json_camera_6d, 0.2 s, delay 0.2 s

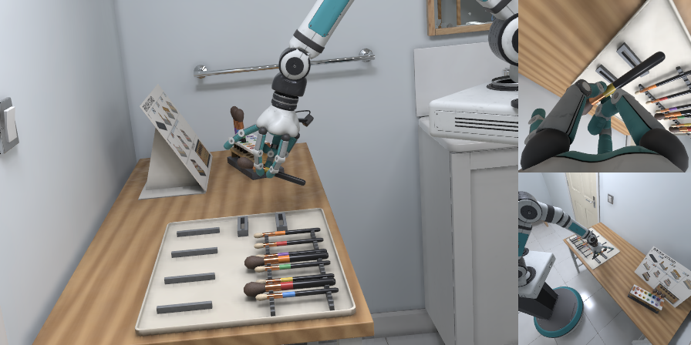R 20 -12 1698, -24 93 29, -19 25 -95, 17, tips 0 -8 146, -20 7 93, 11 18 151, -10 18 151, -110 -36 130. Base. Camera 571, -10 -96 -26
{"arm": {"position": [0.020, -0.012, 1.698], "rotation": [0.953, 0.280, -0.113, -0.187, 0.253, -0.949], "gripper": 0.017, "thumb": [0.000, -0.008, 0.146], "index": [-0.020, 0.007, 0.093], "middle": [0.011, 0.018, 0.151], "ring": [-0.010, 0.018, 0.151], "little": [-0.110, -0.036, 0.130]}, "base": [0.000, 0.000, 0.000]}

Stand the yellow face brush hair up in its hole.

{"arm": {"position": [0.011, -0.072, 1.791], "rotation": [0.837, 0.532, -0.126, -0.299, 0.254, -0.920], "gripper": 0.002, "thumb": [0.000, 0.000, 0.142], "index": [-0.020, 0.007, 0.093], "middle": [0.010, 0.011, 0.149], "ring": [-0.010, 0.012, 0.149], "little": [-0.111, -0.037, 0.129]}, "base": [0.000, 0.000, 0.000]}
